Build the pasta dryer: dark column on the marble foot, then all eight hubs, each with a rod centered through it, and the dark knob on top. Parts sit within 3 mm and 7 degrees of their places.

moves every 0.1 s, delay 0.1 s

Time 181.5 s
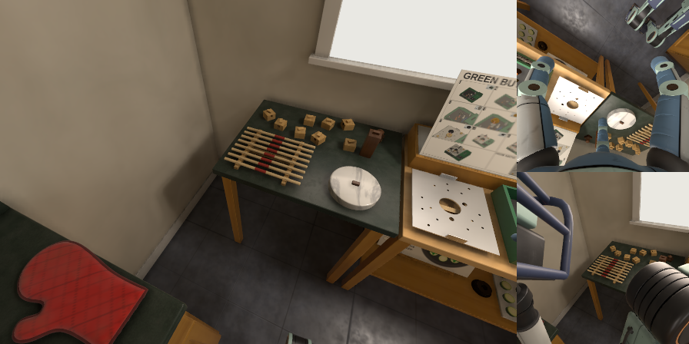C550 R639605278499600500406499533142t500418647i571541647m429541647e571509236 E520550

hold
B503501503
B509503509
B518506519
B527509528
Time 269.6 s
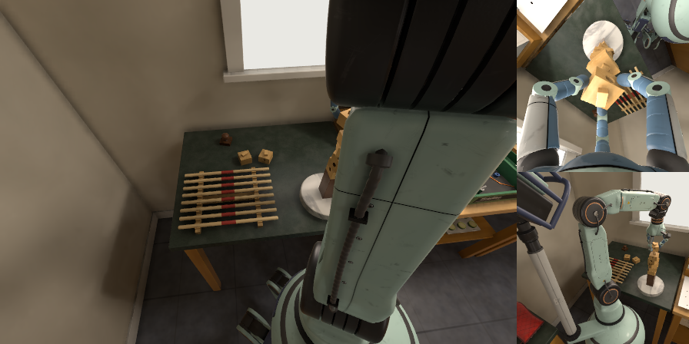C551 R561583361499600500413499451048t500469645i529515646m471515646e527506283 E448551

hold
hold
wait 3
R505503496499499500500
R508507493499498500500
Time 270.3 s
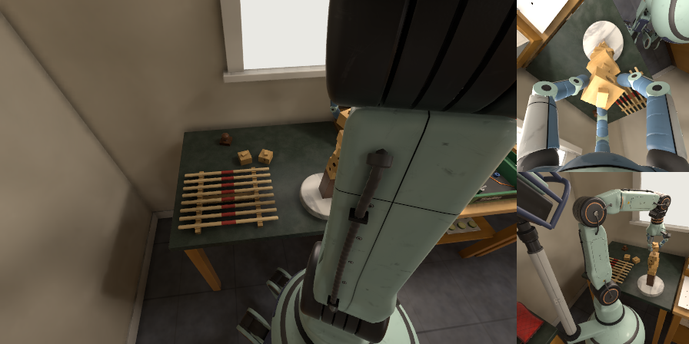C551 R561583361499600500413499451048t500469645i529516646m471515646e527506283 E448551

R507510494
R503511497500499499500
R501511499
R500510500m509498498
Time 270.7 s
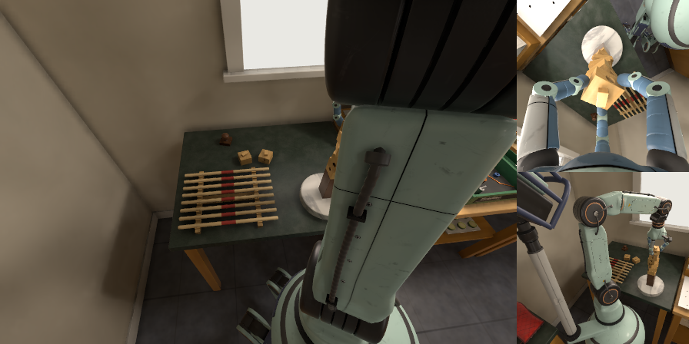C551 R563588359500600499414499449048t500469645i529516646m471515646e527506283 E448551

hold
R500501500
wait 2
R500501500t500501500i495499499m505499499
Rt500499500i499500500m501500500
Rt500498500i501501500m499501500
Rt500499500
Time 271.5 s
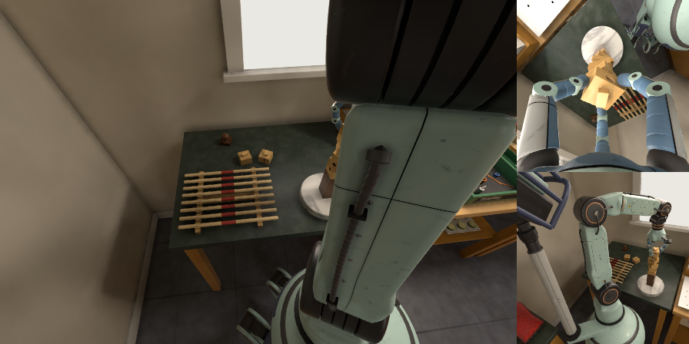C551 R563590359500600499414499449051t500468646i530516646m470516646e527506284 E448551

hold
hold
R500492500t500496500i503502500m497502500
R500483500i504502500m496502500
R499474500i503502500m497502500
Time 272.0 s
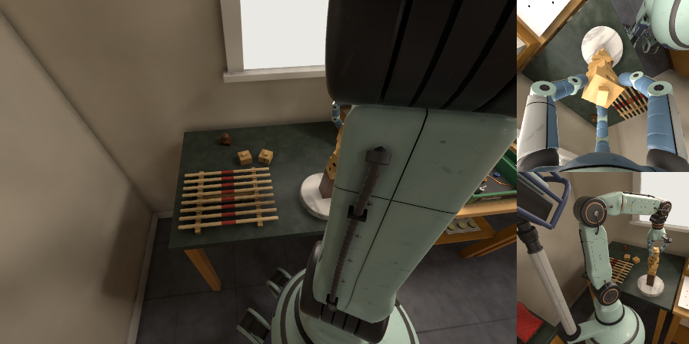C551 R563586359500600499414499449057t500465646i532518646m467518646e527506283 E448551

R498470501t500498500
R492475505t500498501m500501500
R486486509500501501500t500498501
R478500514500502501500
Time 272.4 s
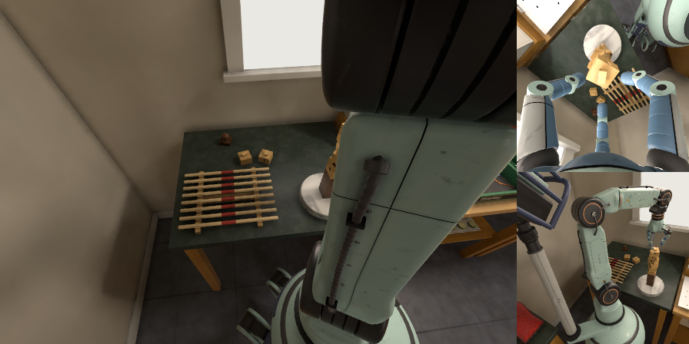C551 R561576361500600499414500449060t500463646i534519646m466519646e526506282 E448551

R474513517500502500500t500499500i500501500
R471525519500502500500
R469533519500503501500
R468538519
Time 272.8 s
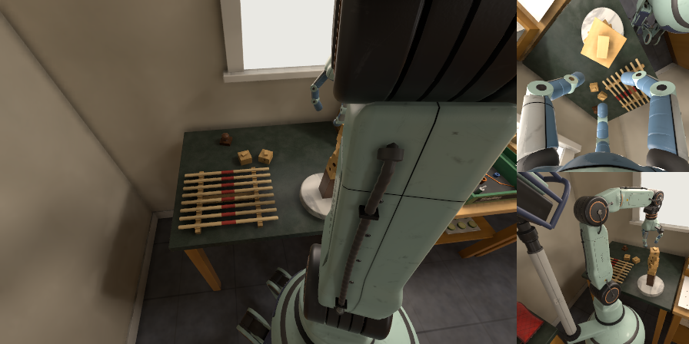C551 R549583368500600498412499452061t500461646i533520646m466519646e527506285 E448551

R468539520501502501500
R468539520501503501500
R467539520
R468539520501502500500
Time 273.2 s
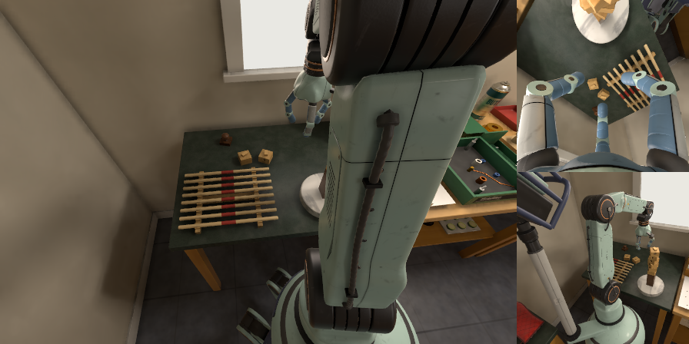C551 R533603377500600498410499455061t500461646i533520646m466519646e527509298 E448551

R468539520501503500500
R467540521501503501500
R468539521501502501500
R468539520501502501500
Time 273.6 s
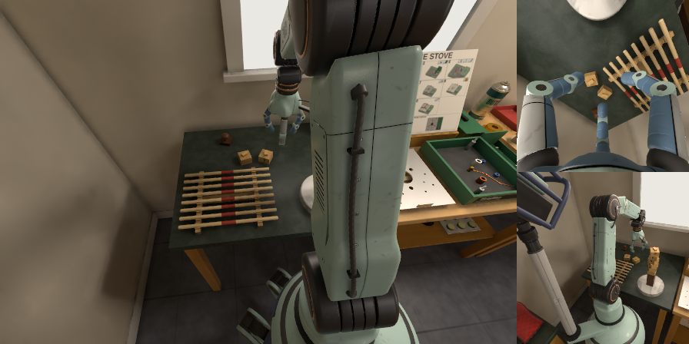C551 R521617385500600498409500459061t500461646i533520646m466519646e525513308 E448551

R468539520501503501500
R468539520
R469539520501502501500
R469539520501502501500
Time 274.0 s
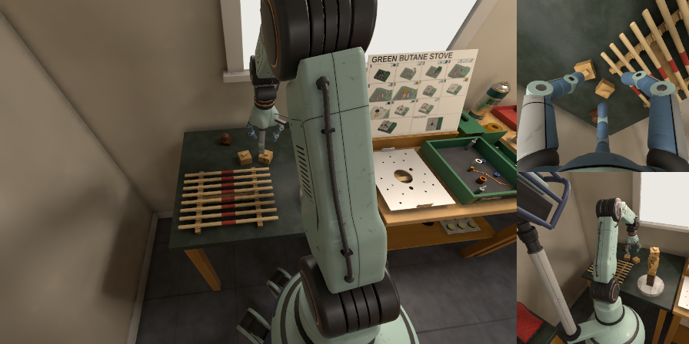C551 R507634394500600499408500461061t500461646i533520646m466519646e519521322 E448551

R469538520501502501500
R472535519501502500500
R476529516501502500500
R483521511501502501500
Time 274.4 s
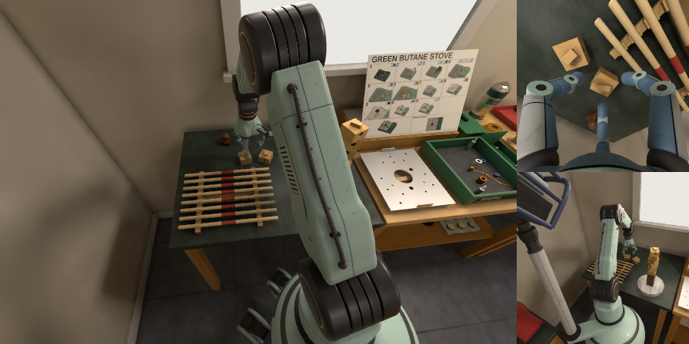C551 R494650402501600499407500464061t500461646i533520646m466519646e512533334 E448551

R490513506
R495507503
hold
hold
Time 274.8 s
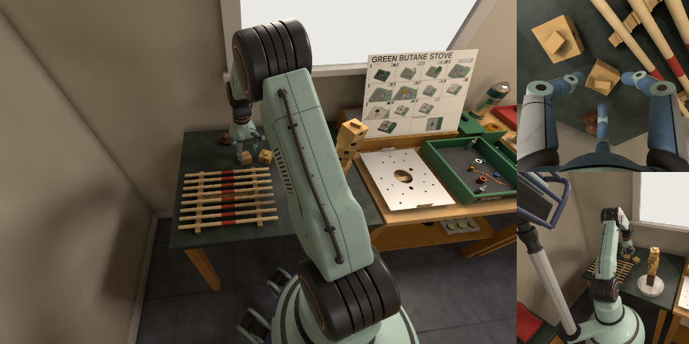C551 R490655404500600499406500466061t500461646i533520646m466519646e509539339 E448551

hold
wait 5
R501504499
R501510499
R501515499500501500500
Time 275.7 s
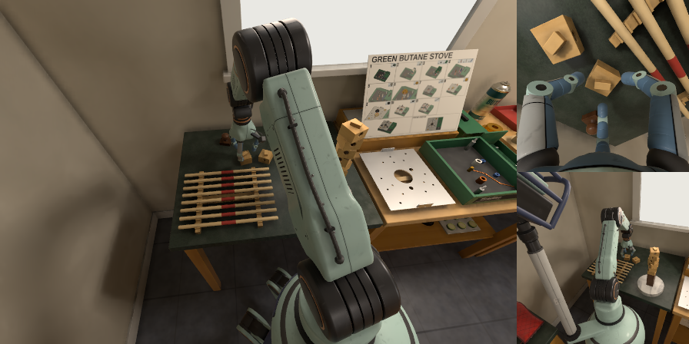C551 R490656404500600500406499466061t500461646i533520646m466519646e509539339 E448551

R500517500t500504500i496497500m504498500
R500514500
R500510500t500504500
R500506500i497499500m503499500
